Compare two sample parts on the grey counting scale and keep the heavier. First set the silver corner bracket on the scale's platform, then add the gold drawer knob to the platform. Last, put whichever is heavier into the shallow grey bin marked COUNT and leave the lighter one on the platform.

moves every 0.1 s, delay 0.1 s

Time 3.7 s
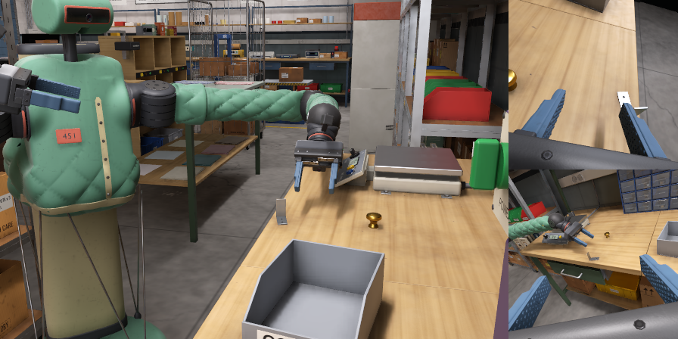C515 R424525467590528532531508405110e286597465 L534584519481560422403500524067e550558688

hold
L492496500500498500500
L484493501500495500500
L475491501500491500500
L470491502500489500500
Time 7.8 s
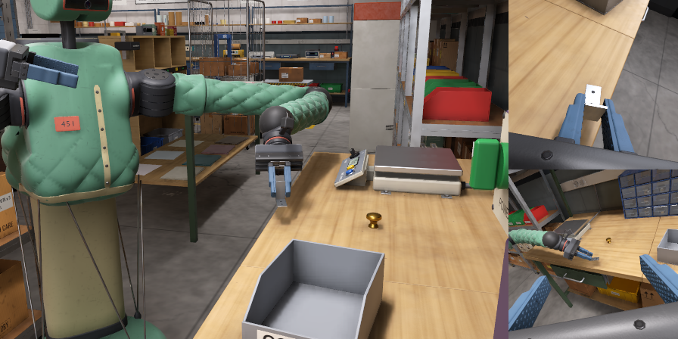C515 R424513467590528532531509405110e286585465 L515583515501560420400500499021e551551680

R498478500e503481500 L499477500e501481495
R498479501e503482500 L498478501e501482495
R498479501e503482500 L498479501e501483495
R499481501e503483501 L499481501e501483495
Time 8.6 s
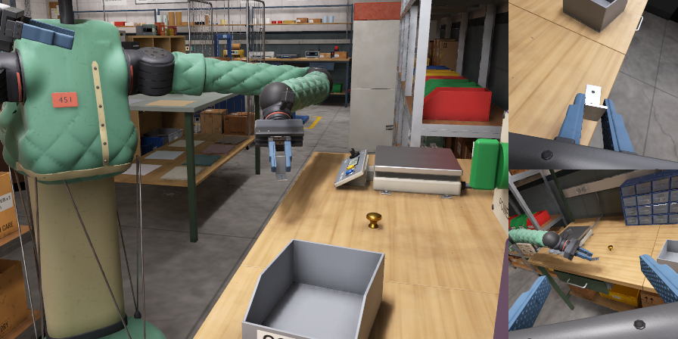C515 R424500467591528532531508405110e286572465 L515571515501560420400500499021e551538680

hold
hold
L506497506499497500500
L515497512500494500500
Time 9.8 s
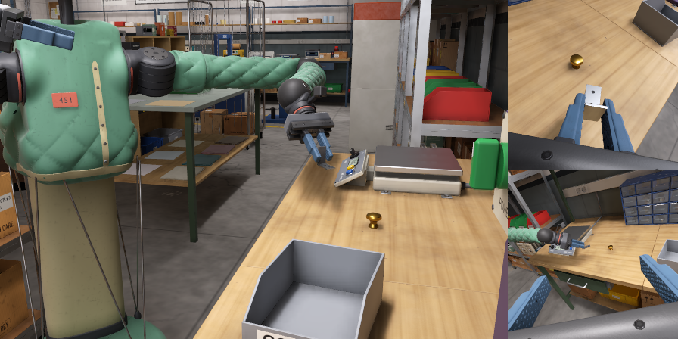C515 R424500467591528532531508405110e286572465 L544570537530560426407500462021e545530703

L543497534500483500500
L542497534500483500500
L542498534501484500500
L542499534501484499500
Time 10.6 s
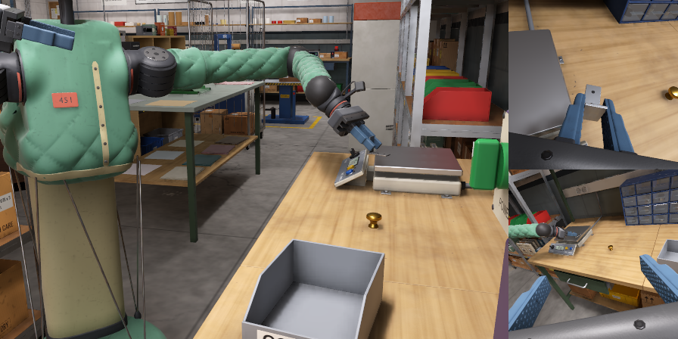C515 R424500467590528532531508405110e286572465 L583569566561560449436500423021e536520720

L534501529500486499500e500502502
L530502526500488499500e501505499
L524504522500490500500
L518505517500492500500
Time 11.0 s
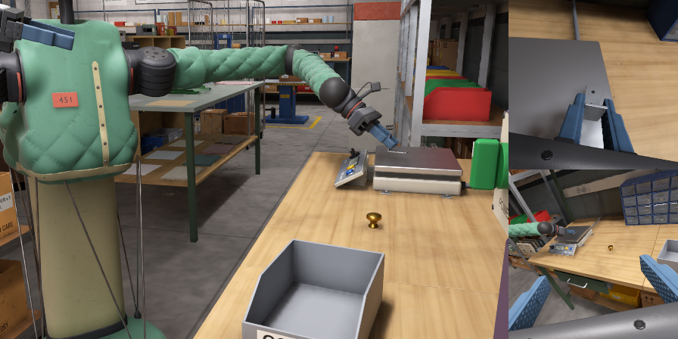C515 R424500467591528532531509405110e285572466 L596571576570560460450500413021e535520722

L512506512501494500500
L506506507
L502504503500499500500
hold
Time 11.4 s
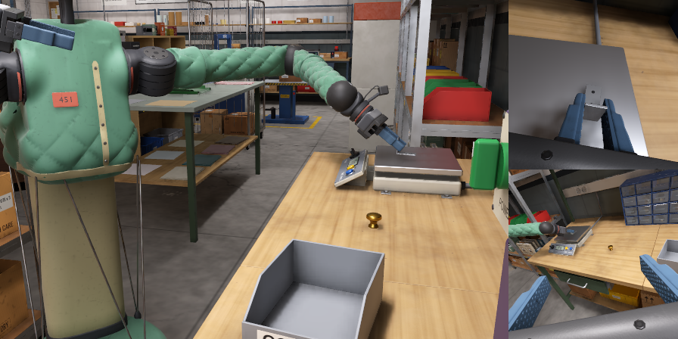C515 R424500467591528532531508405110e285572466 L602574582572560467458501409021e534520722

hold
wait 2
L499501500
L499504500
L499505500
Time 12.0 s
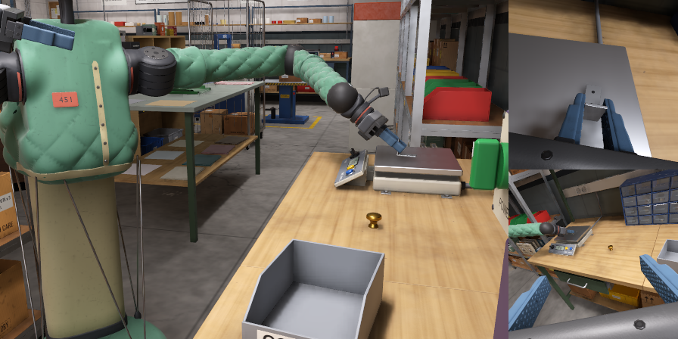C515 R424500467590528532531508405110e285572466 L602575582572560467458500409021e534520722

L499504500
hold
hold
hold
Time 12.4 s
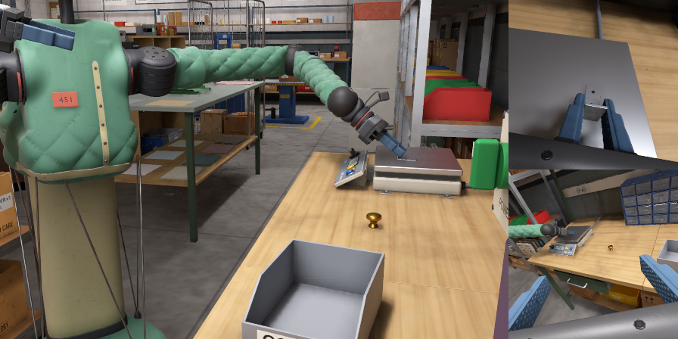C515 R424500467590528532531509405110e285572466 L602578582573560467458500409021e535520722

hold
L498498501500500500531
hold
hold
hold
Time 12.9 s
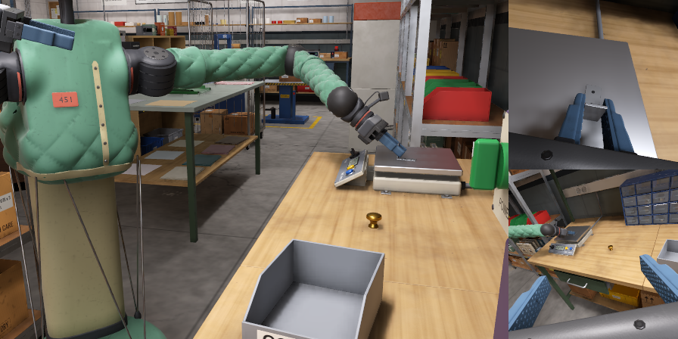C515 R424500467591528532531508405110e285572466 L602578582572560467458500409040e535520722

L499498500
hold
hold
hold
L498489500
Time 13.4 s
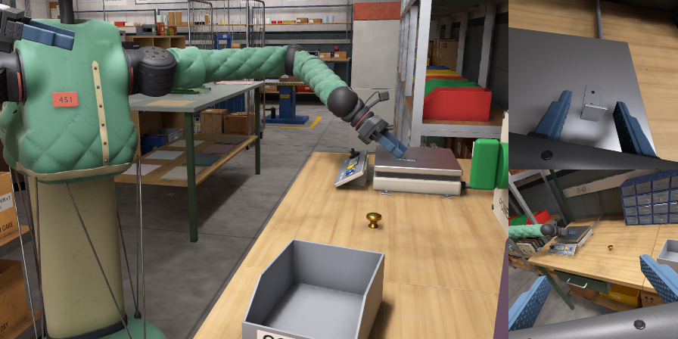C515 R424500467590528532531509405110e285572466 L602578582572560467458500409052e535520722

L498479500
L497468497500501499500
L494464492500502499503
L487473477499506500500
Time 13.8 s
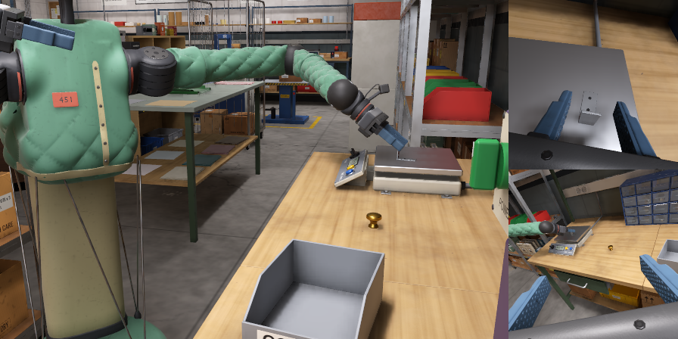C515 R424500467591528532531508405110e285572466 L602569581572560466457501410052e534519722

L480489461499509500506
L476504452500511499500
L475512451500511499500
L474515451499512499500
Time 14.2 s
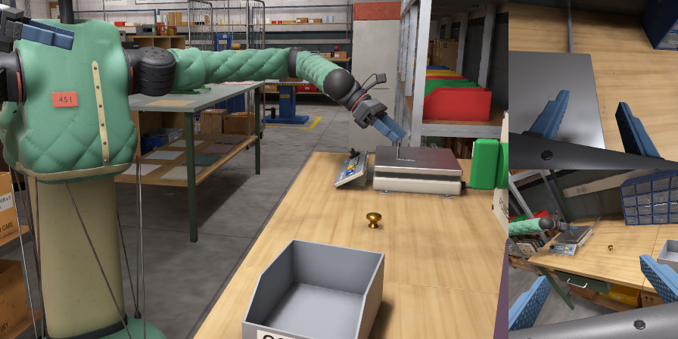C515 R424500467591528532531509405110e285572466 L595565567569560458448500415058e539523715

L474514453499511499505
L473515452499512500500
L474514452499512500503
L473515451499512499500e514520460
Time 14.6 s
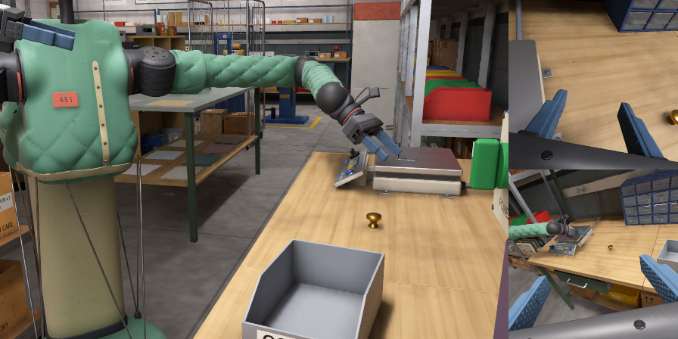C515 R424500467590528532531509405110e285572466 L585572547561559447435500424063e545530703

R499499501 L474515452499511499500e513518458
L474514454499511499500
L475514457499511499504
L477513461499510500500
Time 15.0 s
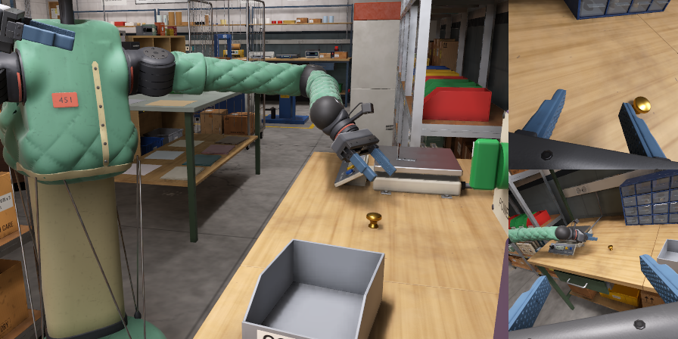C515 R425501467590528532531509405110e286572465 L575579527552558437423500436066e549537688

L480511465500508500500
L484508471500507500500
L485506476499506499500
L489504483499505499500
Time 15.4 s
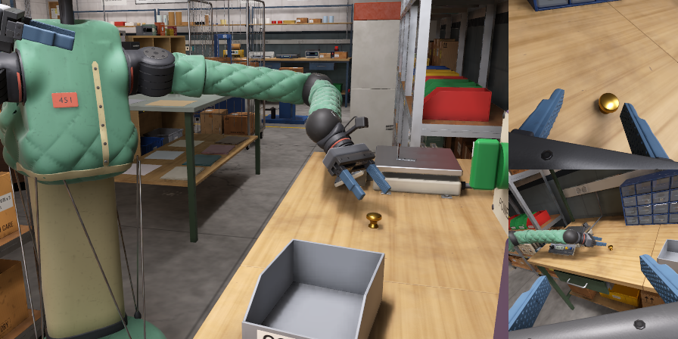C515 R425501467590528532531509405110e286572465 L566585510543558431415500447070e552544674

L491503487500503500503
L495501493500502500500
hold
hold
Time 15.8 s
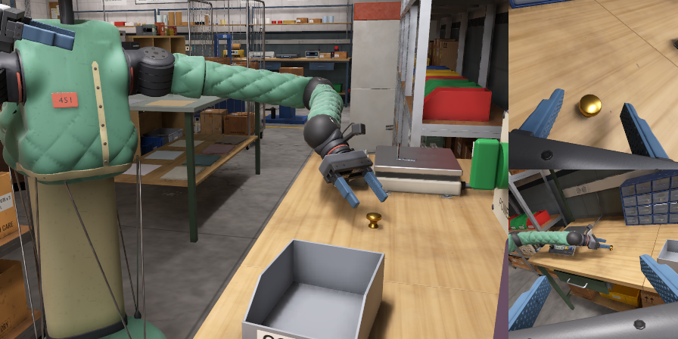C515 R424500467591528532531509405110e285572465 L563587506541557429413500451071e552546671

hold
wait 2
L501505496
L503511493
L503516491
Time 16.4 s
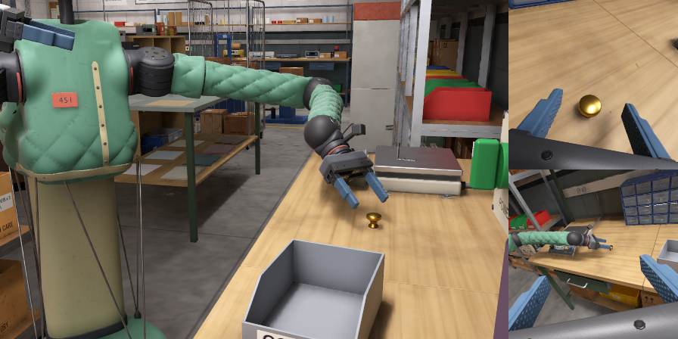C515 R424500467591528532531508405110e286572465 L564589505540557428413500451073e552547669

L504516491500499501500e501507483
L503513492e501506484
L502507495
L499504498
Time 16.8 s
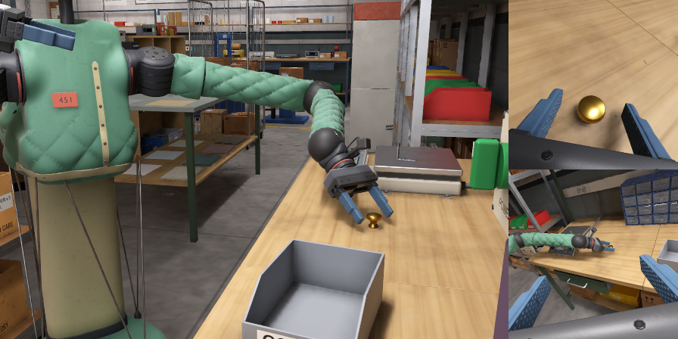C515 R425500467590528532531509405110e286572465 L566595501540557429413499450073e552549666

hold
hold
L499498501501500499460
L499498500501500499460
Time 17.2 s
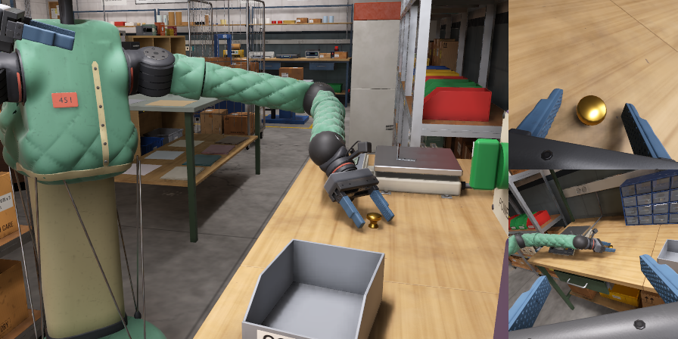C515 R424500467591528532531508405110e285572465 L566596501541557429413499450073e552549666

L499498500500500500460
L499498501500500500460
L499498501500500500460
hold
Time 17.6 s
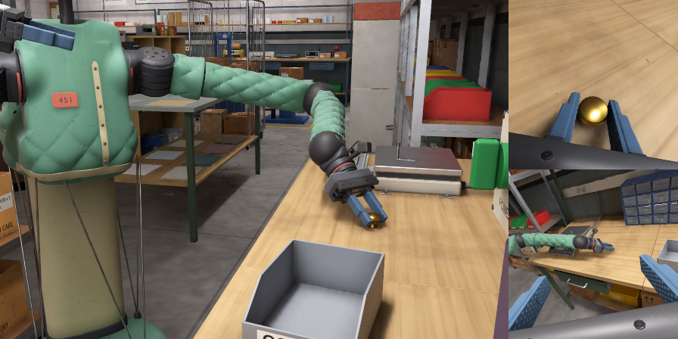C515 R425500467590528532531509405110e285572465 L566596501541558429413500450032e552549665

hold
hold
L499488502
L500477504
L504466510500498500500
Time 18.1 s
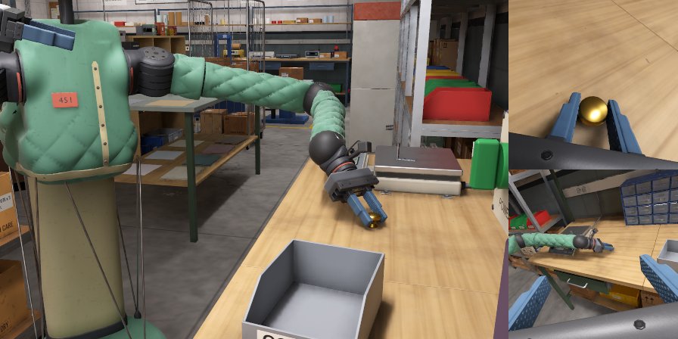C515 R425501467590528532531509405110e286572465 L566594501541558429413500450032e552548666

L507460517500497500500
L513458528500495500500
L517462536500494500500
L521467542500493500500
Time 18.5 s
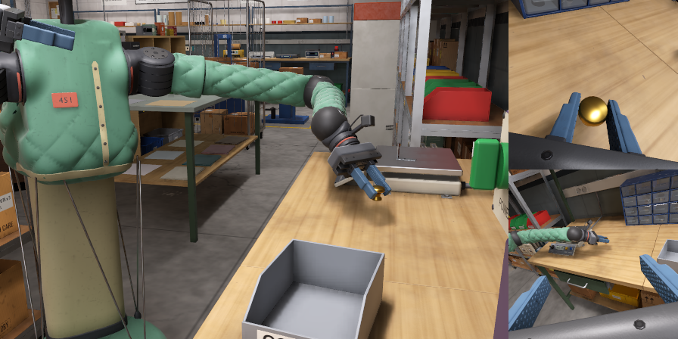C515 R424500467591528532531509405110e285572465 L569581508543558431415500447032e552543673

L522471545500492500500e495481531
L523475548500491500500
L524478550500491499500
L524483549500492500500
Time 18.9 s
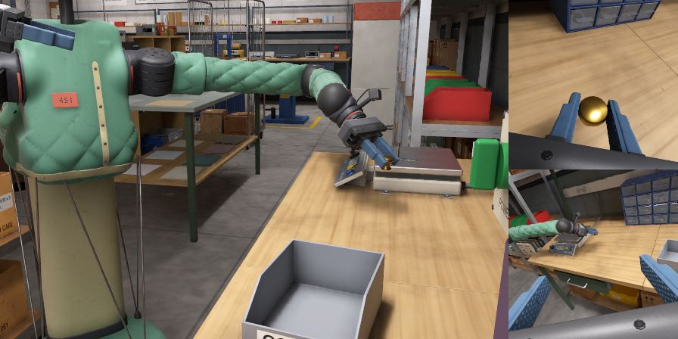C515 R424500467591528532531508405110e285572465 L580568528552558437423500436032e548533692

L525484551500491500500
L524486550500491500500
L525488552500491499500
L525490552500491500500
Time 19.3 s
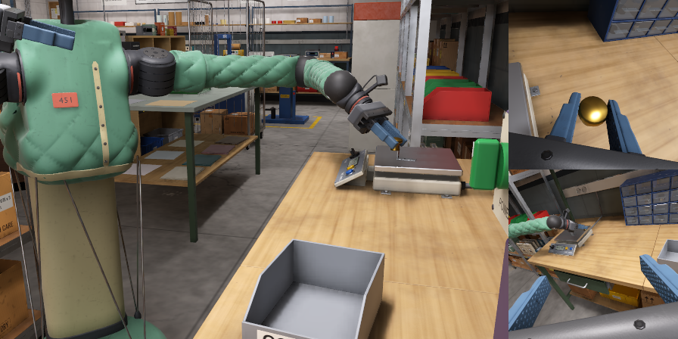C515 R425500467590528532531508405110e286572465 L590563547558557443430500428032e544528704

L524491550500491500500
L524492550500491500500
L523494549500491500500
L522497548501492500500
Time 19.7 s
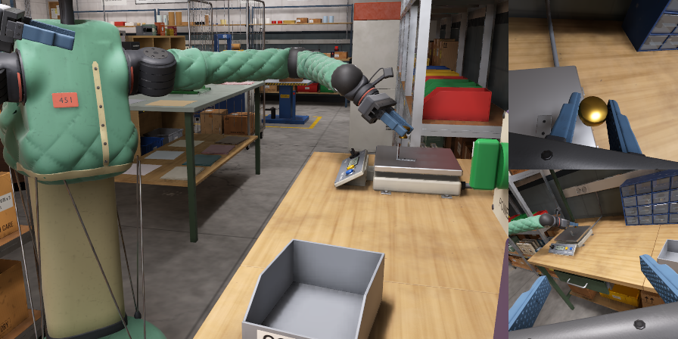C515 R424500467591528532531508405110e285572465 L601560568565557451440499420032e537521719

L522500547501492500500
L522504545500492500500e488493517
L520508543500492499500e489495515
L517514538500493499500e492499511
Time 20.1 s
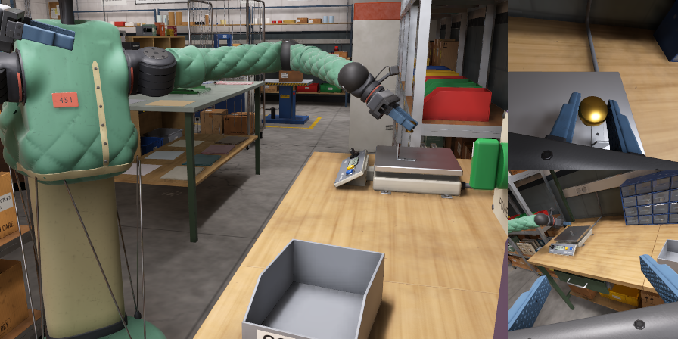C515 R424500467591528532531508405110e286572465 L611561587570558459450500414032e529516729

L514520532500494500500e495499507
L509522522500496500500
R498499500 L504522512
L501518506500499500500
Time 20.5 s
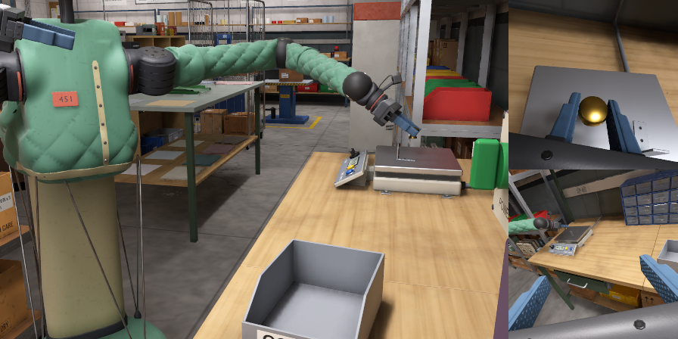C515 R424500467591528532531508405110e285572466 L617569601574557465457500410032e526514734

L500513503500499500500
L499506502
hold
hold
